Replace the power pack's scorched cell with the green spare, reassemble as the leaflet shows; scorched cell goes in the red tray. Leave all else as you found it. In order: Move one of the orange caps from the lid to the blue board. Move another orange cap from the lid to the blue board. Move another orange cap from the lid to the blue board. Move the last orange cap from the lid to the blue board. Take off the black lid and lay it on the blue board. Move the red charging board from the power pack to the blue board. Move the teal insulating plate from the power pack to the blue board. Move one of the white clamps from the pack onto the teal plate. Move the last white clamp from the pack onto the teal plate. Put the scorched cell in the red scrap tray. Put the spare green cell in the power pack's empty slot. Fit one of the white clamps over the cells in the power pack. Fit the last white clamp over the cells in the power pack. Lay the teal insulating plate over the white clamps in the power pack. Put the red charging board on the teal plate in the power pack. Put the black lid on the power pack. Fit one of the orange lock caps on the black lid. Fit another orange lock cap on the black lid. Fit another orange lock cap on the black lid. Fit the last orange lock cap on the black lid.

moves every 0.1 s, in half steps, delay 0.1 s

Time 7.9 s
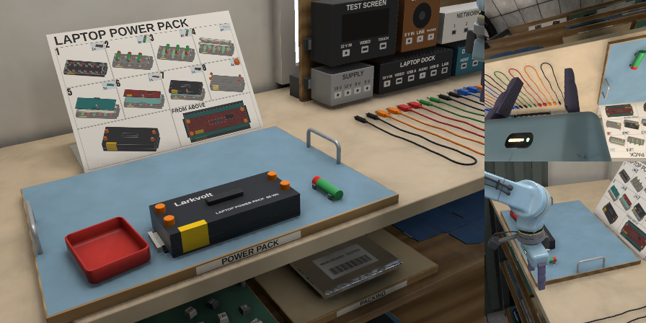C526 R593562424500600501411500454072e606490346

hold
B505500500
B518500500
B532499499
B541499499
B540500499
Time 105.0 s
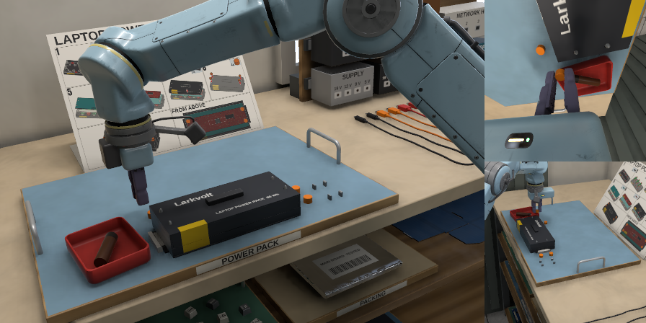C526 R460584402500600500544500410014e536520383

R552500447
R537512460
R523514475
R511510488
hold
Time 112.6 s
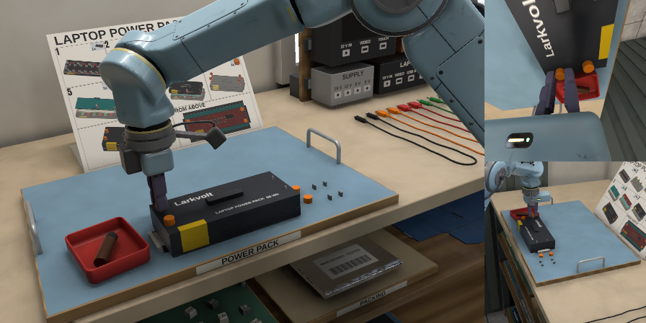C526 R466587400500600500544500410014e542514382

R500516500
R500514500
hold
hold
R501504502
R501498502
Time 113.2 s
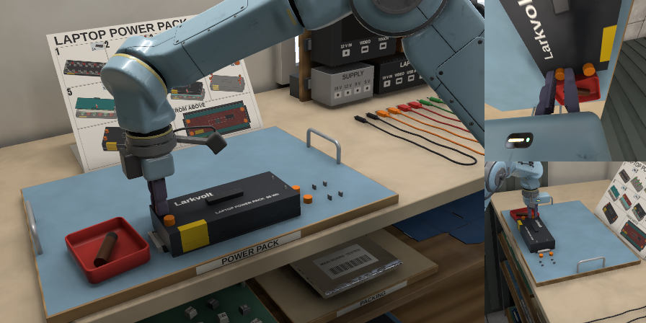C526 R466588400500600500544501410014e541514382

R501496502
hold
hold
R500496500500500500510
R500496500500500500508
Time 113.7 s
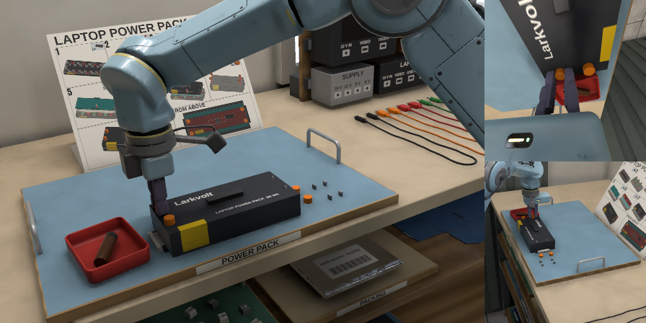C526 R466588400500600500544500410014e541514382

R500498503
hold
R500494500
R500482500
R508474503
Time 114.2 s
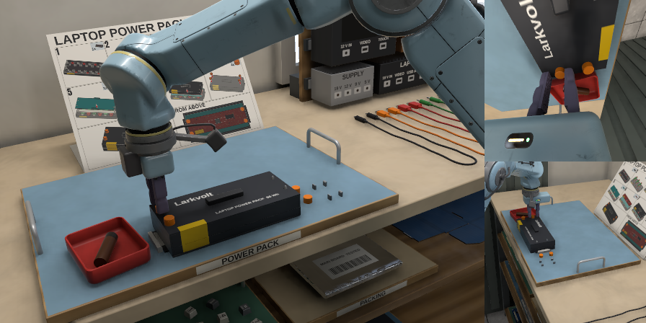C526 R466587400500600500544500410022e542514382

R523478509
R545488519
R564490532
R581492539
R588496541
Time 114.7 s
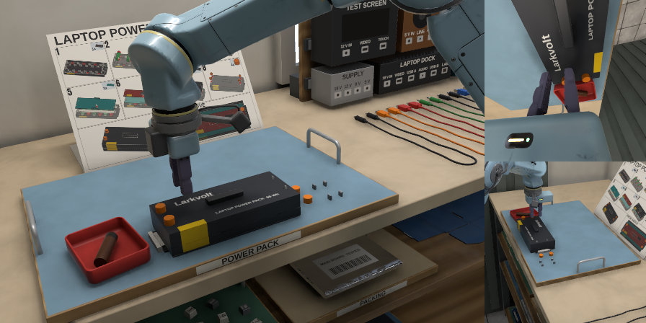C526 R477582405500600500544500410022e549509382

R589498543
R591500546
R591504546
R590506544
R588512541
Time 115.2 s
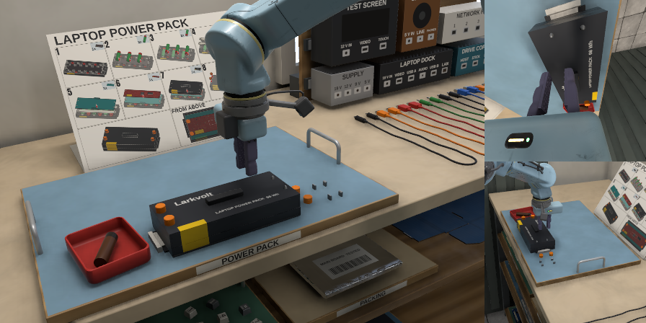C526 R499582416500600500544500410022e566501382

R578516536
R563524531
R544532521
R523534512
R510532505
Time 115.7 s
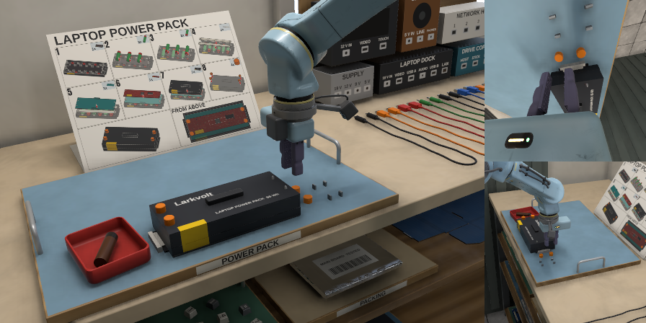C526 R518588425500600500544500410022e575498382

R503524500
R500510500
R500502500
hold
hold
R500516500
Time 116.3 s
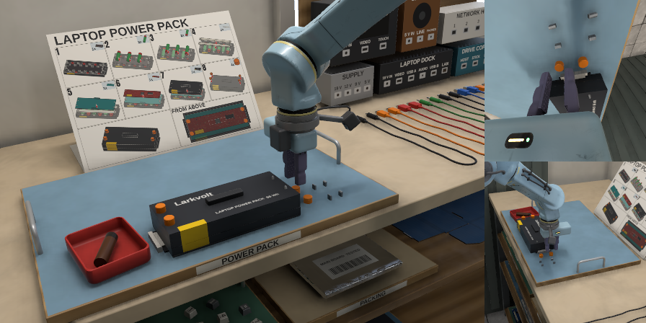C526 R519593425500600500544500410022e574499384

R500528500
R498526501
R497514503
hold
hold
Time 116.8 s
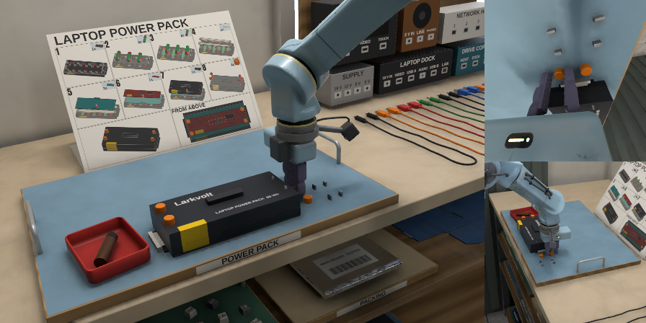C526 R519597426500600500544500410022e572500387

R501500502500500500478
hold
hold
hold
hold
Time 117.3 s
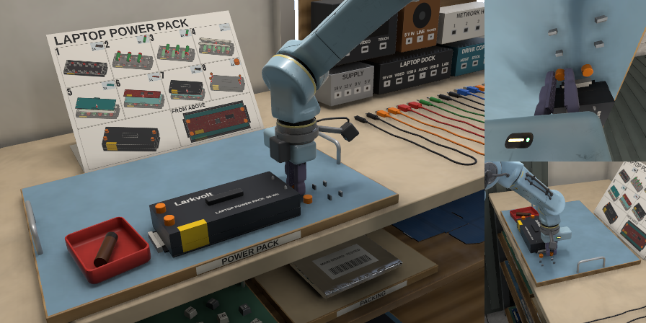C526 R519598426500600500544500410014e572500387

hold
hold
hold
R500486500
R497470500
R489452496
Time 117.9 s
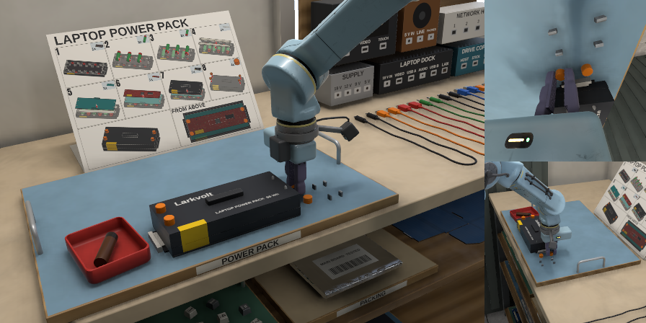C526 R519597426500600500544500410014e572500386

R478442490500500500500
R466448485
R458464481
R464490483
R477504488
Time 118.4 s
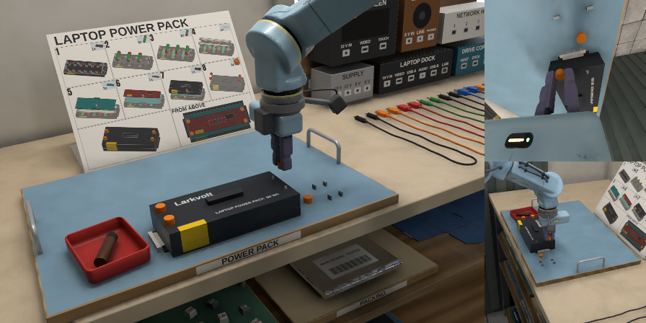C526 R512584423500600500544500410014e573498382

R488506495
hold
hold
hold
R502508499
R503514497
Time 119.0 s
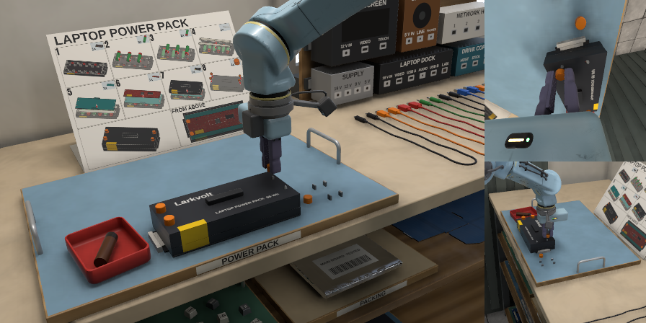C526 R509585421500600500544500410014e571499383

R503516497
R502514499
R500514500
R500516500
R500514500
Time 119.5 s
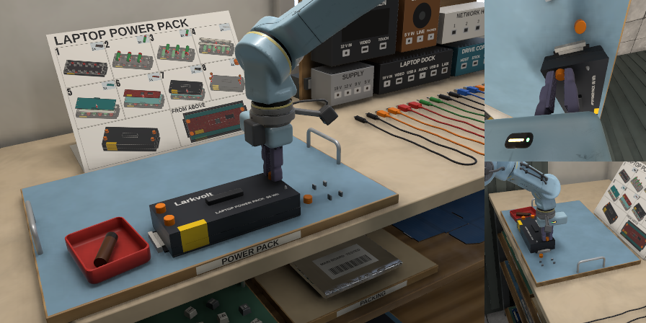C526 R509588421500600500544500410014e570500383

hold
hold
R500504500
R500498500
R500496500
hold
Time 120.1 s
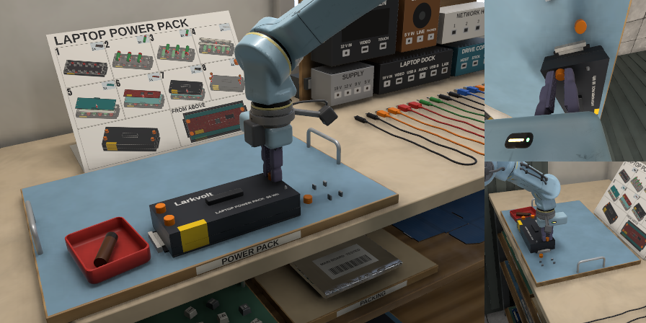C526 R509588421500600500544500410014e570500383

hold
R500498500500500500510
R500498500500500500508
hold
hold
R502492499
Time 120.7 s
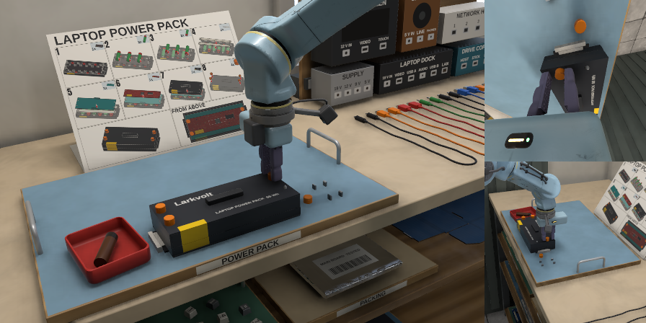C526 R509588421500600500544500410022e570500383

R502480499
R507476496
R513480494
R525488492
R538500489
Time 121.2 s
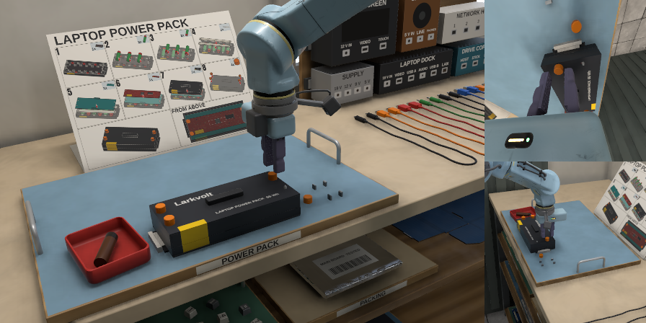C526 R510584420500600500544500410022e573498381

R545516488
R545534488
R536542490
R525538492
R513528494
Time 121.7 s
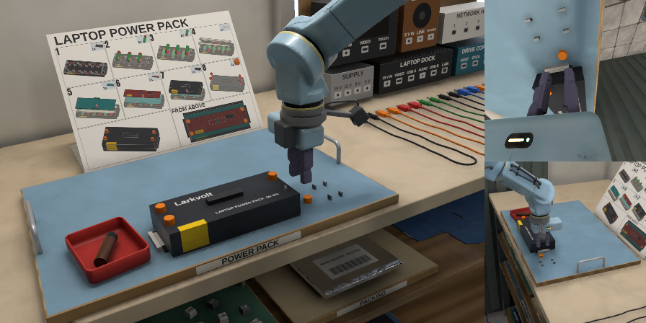C526 R521589417500600500544500410022e578496378

hold
R501502502
hold
hold
R500516500
R500530500
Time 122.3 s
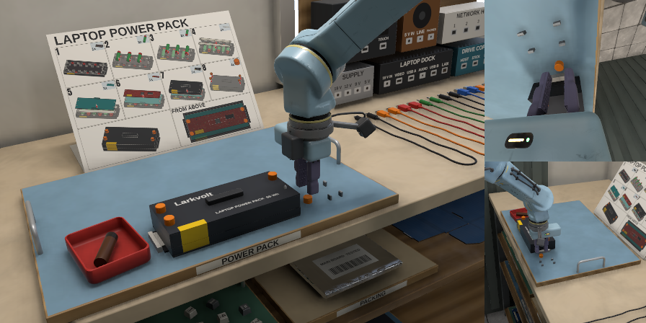C526 R523593417500600500544500410022e577496378

R500526503
R500512503
R500506503
hold
hold
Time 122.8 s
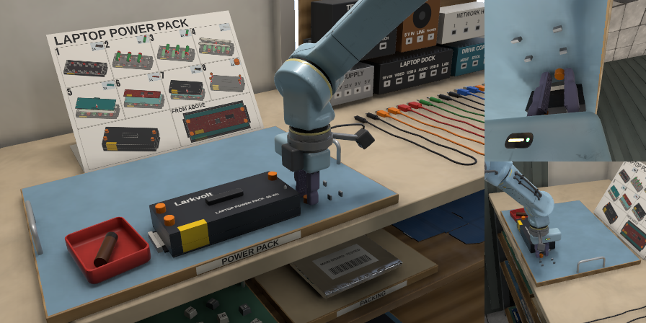C526 R523598417500600500544500410022e575497381

R500500500500500500478
hold
hold
hold
hold
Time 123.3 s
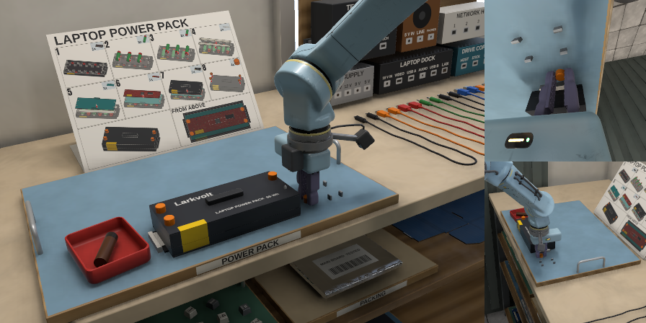C526 R523598417500600500544500410014e575497381

hold
hold
hold
R498486501
R497470500
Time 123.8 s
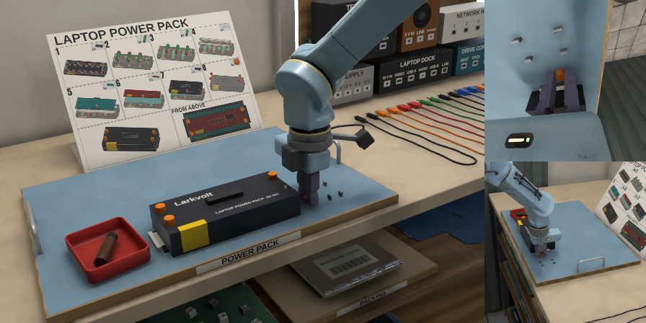C526 R523598417500600500544500410014e575497381

R490452495
R480444488
R468450480
R459466477
R466486482
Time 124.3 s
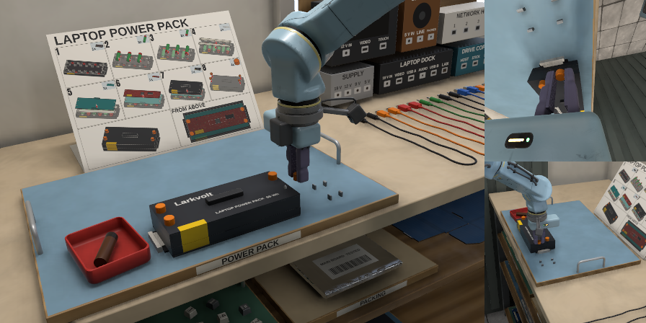C526 R519586415500600500544500410014e578495376

R480502488
R490506495
hold
hold
hold
R500508500
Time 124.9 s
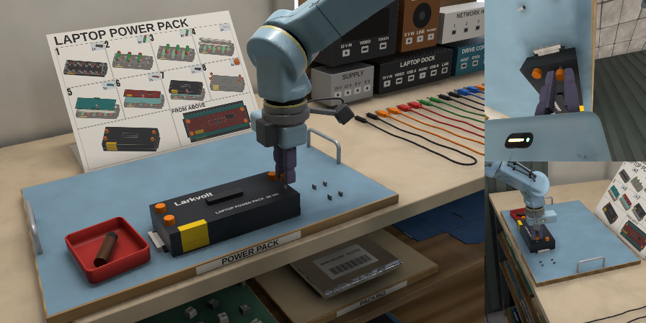C526 R514585412500600500544500410014e575496376

R500514500
R500514500
R500512500
R500514500
R500516500
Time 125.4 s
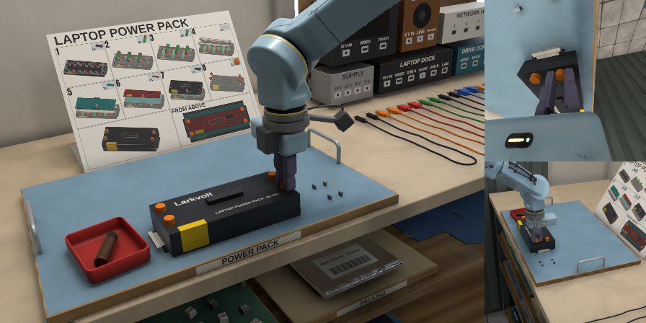C526 R514588412500600500544500410014e574496377

R500514500
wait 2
R500506500
R500498500
R500496500
hold
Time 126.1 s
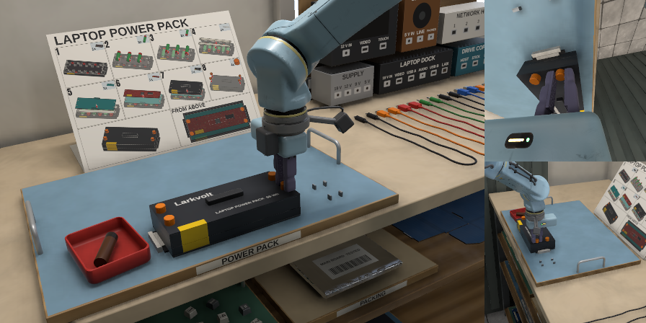C526 R514588412500600500544500410014e574497378

hold
hold
R500498500501500502512
hold
R500498500500500500500
hold
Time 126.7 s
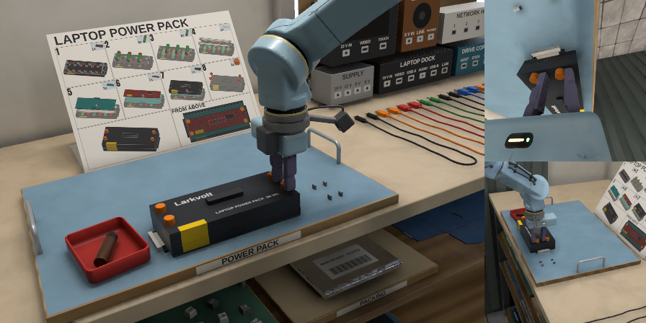C526 R514588412500600500544500410026e575496377

R502494499
R502480499
R502462499
R499444498
R499432498
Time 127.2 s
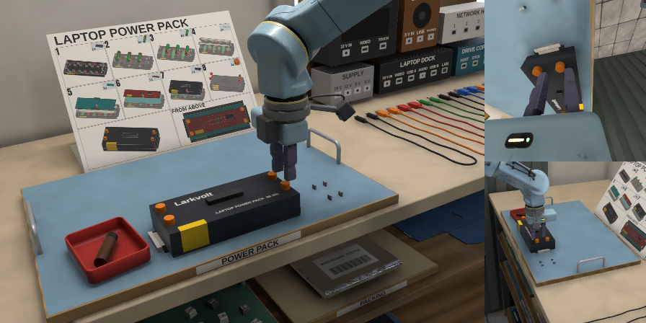C526 R514584412500600500544500410026e576496376

R500430500
R501438502
R500450500
R500470500
hold
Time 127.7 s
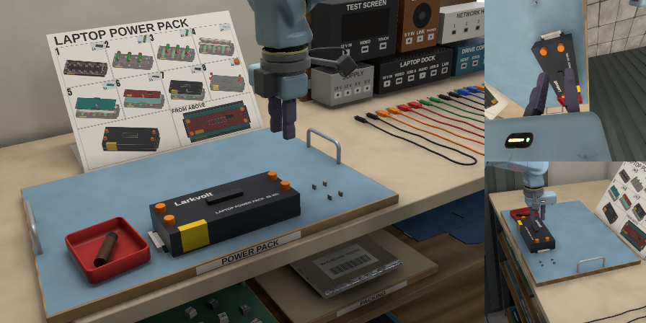C526 R514566412500600500544500410026e580493371

R500498500
R500500500
hold
hold
hold
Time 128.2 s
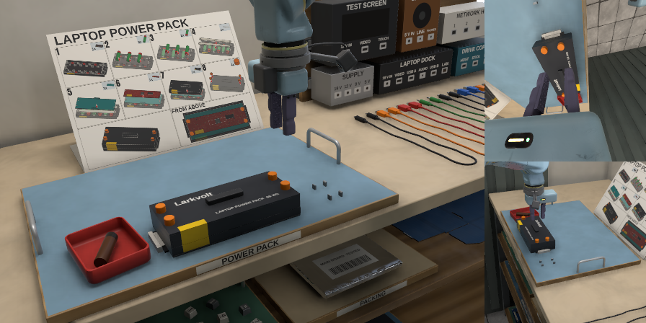C526 R514565412500600500544500410026e581493371

hold
hold
hold
hold
hold
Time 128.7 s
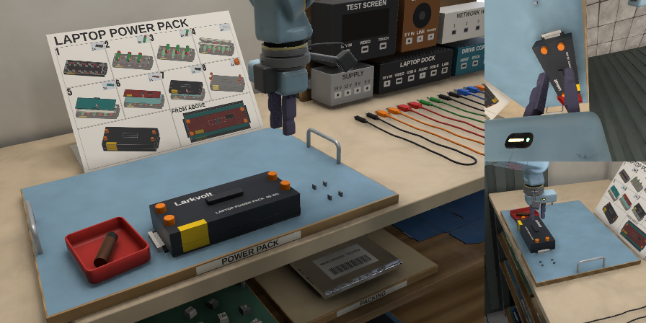C526 R514565412500600500544500410026e581493371

done
